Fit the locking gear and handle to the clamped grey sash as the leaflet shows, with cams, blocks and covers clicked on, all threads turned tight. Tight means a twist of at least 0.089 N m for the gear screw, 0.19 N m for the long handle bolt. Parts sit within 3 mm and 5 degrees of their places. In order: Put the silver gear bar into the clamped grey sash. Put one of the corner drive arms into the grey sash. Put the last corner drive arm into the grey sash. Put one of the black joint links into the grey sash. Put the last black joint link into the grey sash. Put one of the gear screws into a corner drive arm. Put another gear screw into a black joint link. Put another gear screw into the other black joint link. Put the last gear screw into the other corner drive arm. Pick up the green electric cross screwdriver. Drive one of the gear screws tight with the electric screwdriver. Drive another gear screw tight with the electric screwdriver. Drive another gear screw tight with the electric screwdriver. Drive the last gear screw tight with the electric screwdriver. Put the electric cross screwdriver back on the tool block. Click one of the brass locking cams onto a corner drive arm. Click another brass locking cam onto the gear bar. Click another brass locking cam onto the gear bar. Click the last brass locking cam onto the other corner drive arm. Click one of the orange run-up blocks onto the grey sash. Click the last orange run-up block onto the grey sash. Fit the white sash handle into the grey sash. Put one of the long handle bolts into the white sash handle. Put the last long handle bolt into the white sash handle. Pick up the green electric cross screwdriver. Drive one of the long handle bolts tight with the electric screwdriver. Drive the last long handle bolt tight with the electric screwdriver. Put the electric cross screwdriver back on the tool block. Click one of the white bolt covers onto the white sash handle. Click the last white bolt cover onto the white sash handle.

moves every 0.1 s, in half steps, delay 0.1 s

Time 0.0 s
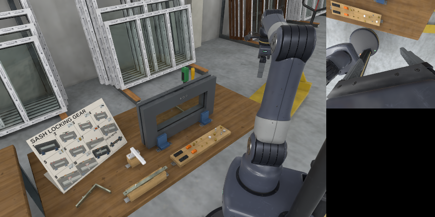C534 R608616486500600501539499592110e589555403

hold
B501500496
B503498485
B505496470
B507495456
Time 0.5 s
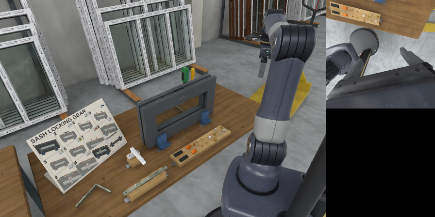C534 R612616487500600501544499590110e589555405

B509494446
B511493437
B512492431
B513492430
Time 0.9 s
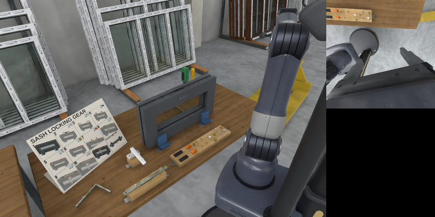C534 R627616488500600501560499580110e589555411

R500500500 B512492430
B511492435
B510493442
B509494451
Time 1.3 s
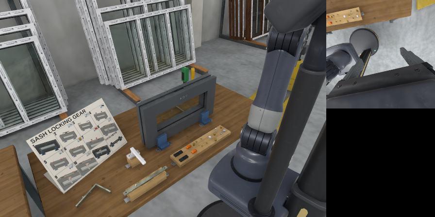C534 R644617485500600500574499567110e592555418

B506496465
B503498479
hold
hold
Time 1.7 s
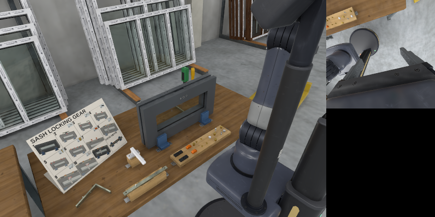C534 R650617484500600500579499561110e593555420

hold
hold
R471514496500508500460
R441530493500518500460
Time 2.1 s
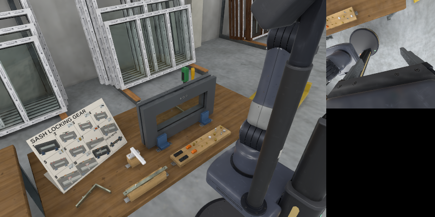C534 R648618483500600500581499559108e591555419

R421540490500524500460
R412546489500528500460
R406550489500532500460
R406550489500532500460
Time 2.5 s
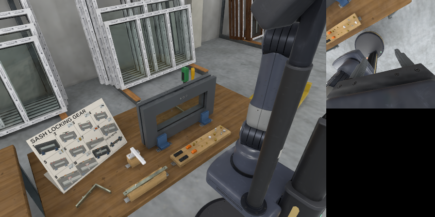C534 R629628481501600500591499541072e584554410

R410550488501532502460
R410550488501532502500
R412548489500534500500
R414546488500536500500
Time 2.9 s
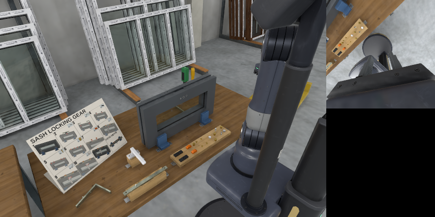C534 R609639479501600500599499517036e581555402

R413548484501536502500
R411548481499534503500
R409546475499534503500
R410542473501532502500
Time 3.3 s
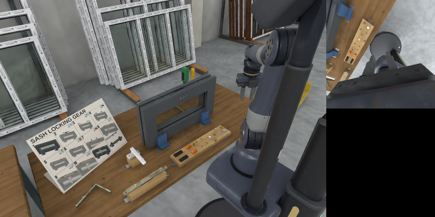C534 R588650474501600500600499490032e584556397

R411540468500528500500
R412540465500526500500
R412538461501526502500
R414536460501522502500
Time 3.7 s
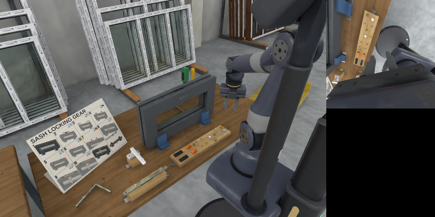C534 R568659466501600500595499470032e590556397

R411534459499520503500
R411534457499520503500
R413532457501518502500
R412532455500518500500
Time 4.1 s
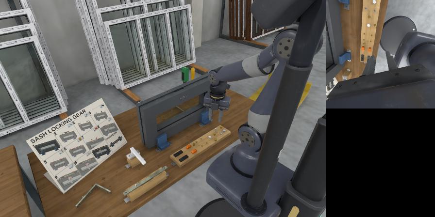C534 R549666456501600501590500456032e591555405

R412530455498516501500
R412530455499514503500
R412530455499514503500
R410530455499512503500
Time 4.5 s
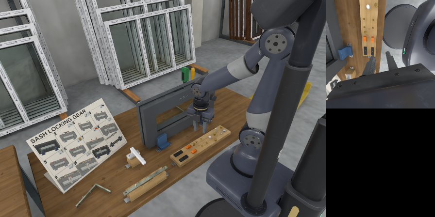C534 R529673445501600500584499446032e581555414

R409530454501512502500
R408532452501514502500
R409530454498514501500
R409530454498512501500
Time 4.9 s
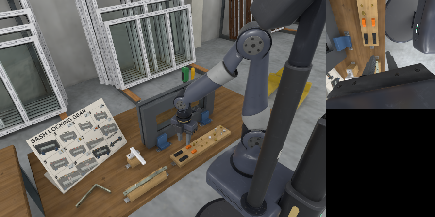C534 R510680435501600500578500438032e563557418

R408530452499510503500
R409530454499512503500
R410530455501514502500
R409530454500514500500
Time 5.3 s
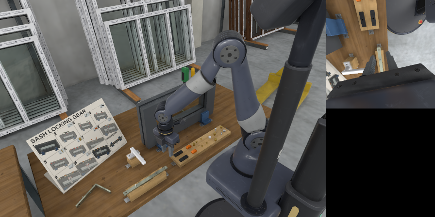C534 R490687424500600501572500430032e545564417

R410530451498514501500
R416530455499516503500
R436524467501516502500
R458516480501514502500
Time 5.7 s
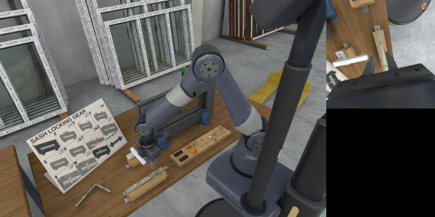C534 R473694414501600501563500422032e530573413

R479508491499508503500
R495502498498504501500
hold
hold
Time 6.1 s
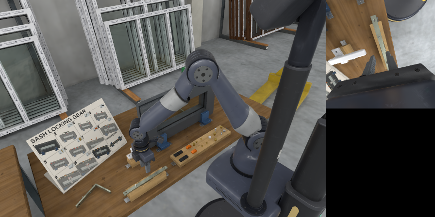C534 R470695413500600500560500420032e528574412

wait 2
R503498501
R503496501
hold
R503498501
hold
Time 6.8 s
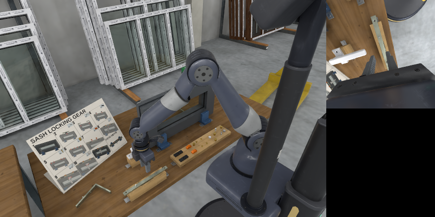C534 R470695413500600500560500420032e529574413

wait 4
R500522496500500500495
R500546489
R499552487
R499544487
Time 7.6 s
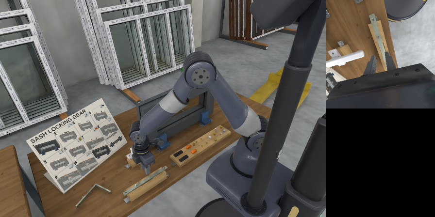C534 R470701411501600500560500420027e524578412

R498534490
R500526494
R501518497
R502514499
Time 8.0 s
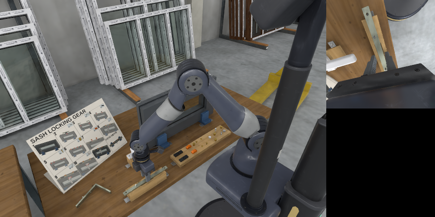C534 R469709409501600500560500420027e520582411

R503508501
R503506501
R503504501
hold
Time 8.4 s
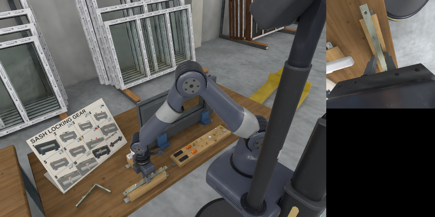C534 R469711409500600500560500420027e519583411

R500500500
R500500500500498500473
hold
R503498501
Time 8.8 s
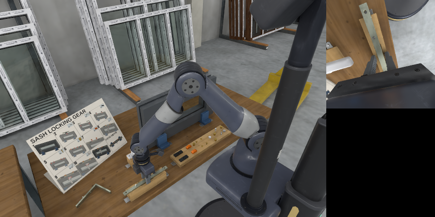C534 R469711409500600500560500420021e519583411

hold
hold
hold
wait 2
R503472501
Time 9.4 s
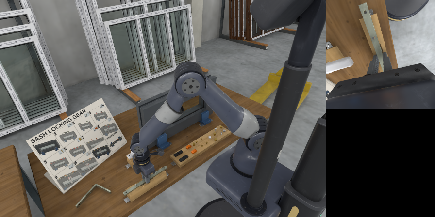C534 R469711409501600500560500420015e519583411

R503446501
R503436503
R508438510
R522442530
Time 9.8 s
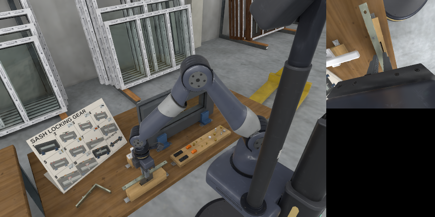C534 R470699410500600500560500420015e526576411

R539446551
R546442564
R550436569
R550436569
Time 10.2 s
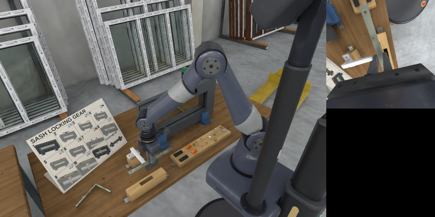C534 R479686424500600500560500420015e539567417

R548434569
R546430568
R546426568
R543428567
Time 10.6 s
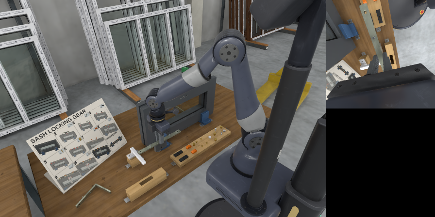C534 R489671439500600500560500420015e554560421

R541424568
R539422567
R535422568
R531424569
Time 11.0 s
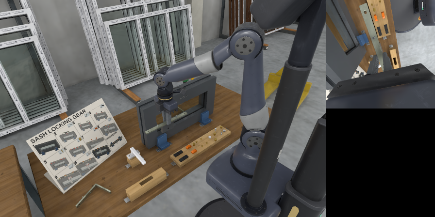C534 R498655454500600500560500420015e566557421

R528426573
R526430580
R524438585
R523454592
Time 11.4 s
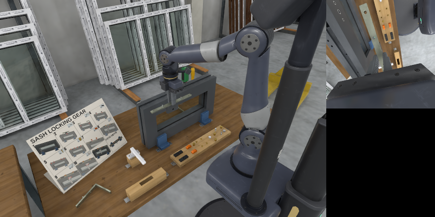C534 R503640471500600500560500420015e569556423

R523468598501500502500
R524482600
R525492604500500500500
R527504603
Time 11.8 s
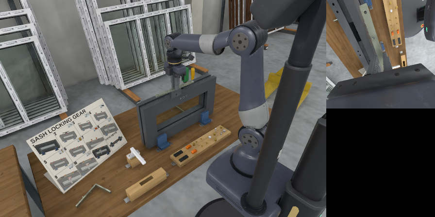C534 R509635493500600500560500420015e566559433

R527510597
R523512577
R516512554
R511506528
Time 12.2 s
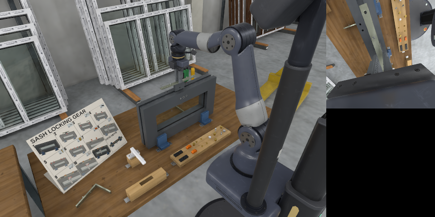C534 R514638511500600499560499420015e562563443

hold
hold
hold
hold
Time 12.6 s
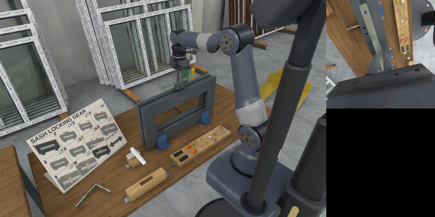C534 R514639512500600500560500420015e562563444

hold
R501498497
R500498496
hold
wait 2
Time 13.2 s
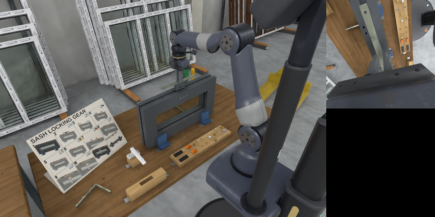C534 R514639512500600500560500420015e562563444

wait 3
R500502504503500497500
R499506509505500496500
R500508506503500497500
R503508501
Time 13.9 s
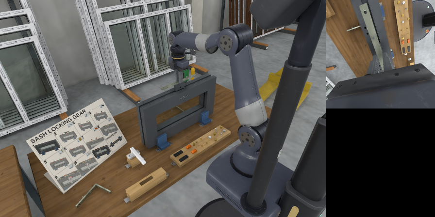C534 R513640513503600502560500420015e561564444

hold
hold
hold
R502504499
R502510499
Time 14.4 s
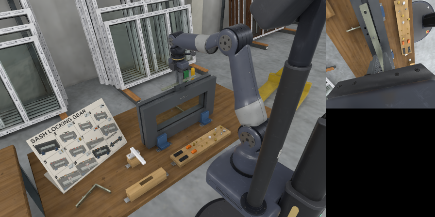C534 R514641513503600502560500420015e561564445

R502508499
hold
hold
hold
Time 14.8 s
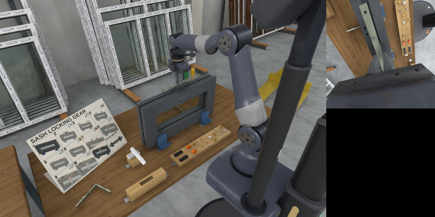C534 R513642513503600502560500420015e561564445

R502500499
hold
R504500500
R502500499
R499500496
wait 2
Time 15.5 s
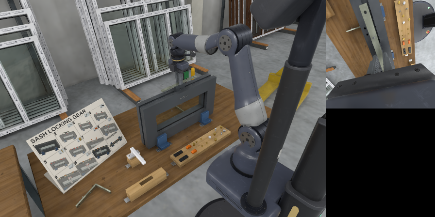C534 R513642513503600502560500420015e561564445

R502498499
R503498501
hold
hold
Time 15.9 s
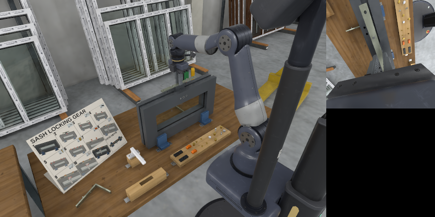C534 R513643513503600502560500420015e561564445

hold
R504500499
R504504499
R502502499
hold
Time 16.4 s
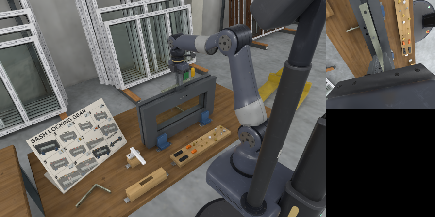C534 R514644513503600502560500420015e561564445

hold
hold
R502504499
R502512499
R500520500
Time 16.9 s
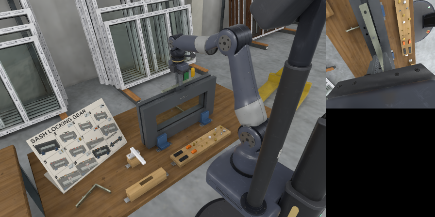C534 R513645513503600502560500420015e561564445

R501522502
R499518503
R499514503
R499510503
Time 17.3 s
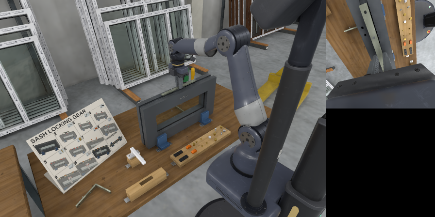C534 R513649513503600501560499420015e560565447

R499510503
R500504500
R504502499
R505502496
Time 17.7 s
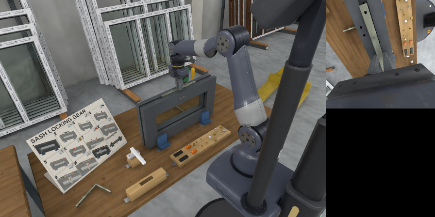C534 R513651513502600502560500420015e560565447

R506502493
R505504496
R502502499
hold
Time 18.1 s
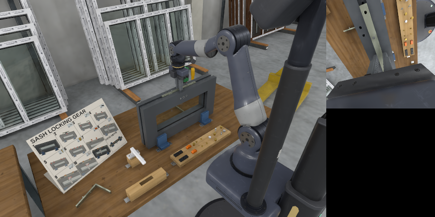C534 R514651513502600502560501420015e560565446

hold
R500500500
R502500499500500500510
R502498499500500500509
hold
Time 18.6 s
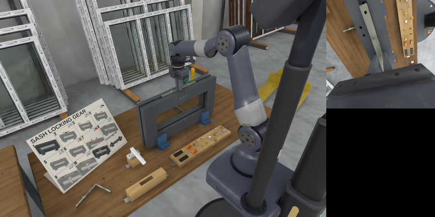C534 R514651513502600502560500420020e560565446

hold
hold
hold
R502482499
R501466497500496500500
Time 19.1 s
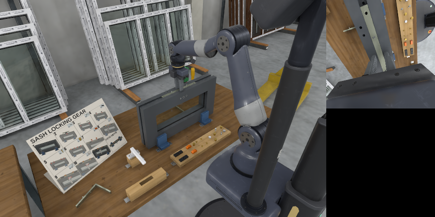C534 R513651513503600502560500420024e560565446

R500472494499484498500
R497486493500472496500
R495494487500466496500
R493492481500464496500
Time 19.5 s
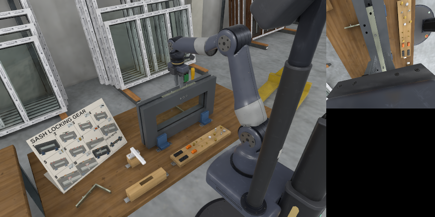C534 R513646512504600503571499430024e560564444

R491490476500464494500
R486490469502464493500
R484490465502464495500
R484490463500466496500
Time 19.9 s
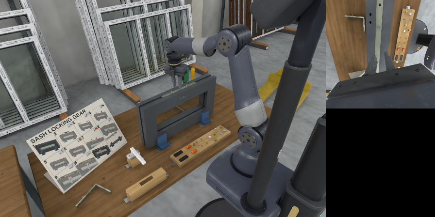C534 R510644506508600505588495453024e560563440

R481492462500466496500
R478492459500464496500
R477492457500464496500
R477494457500464494504
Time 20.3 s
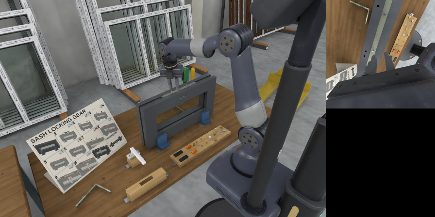C534 R505642497510599508597492478024e559561436

R478496459500464494500
R478496459500464496500
R477498457500464496500
R474500454500464496500
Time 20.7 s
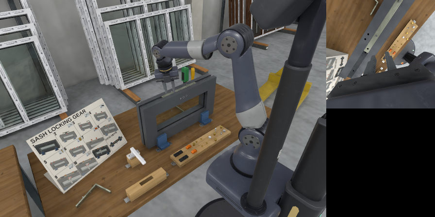C534 R499642488512599512599488506028e558561431

R473502457500466494500
R473502459500466494500
R473506459500464496500
R473508459500464496500
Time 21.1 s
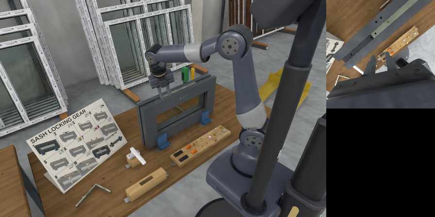C534 R493642478513598516593483532028e556560428

R473508459500466496500
R471510458500464494500
R472512461500464494500
R473514463500464496500
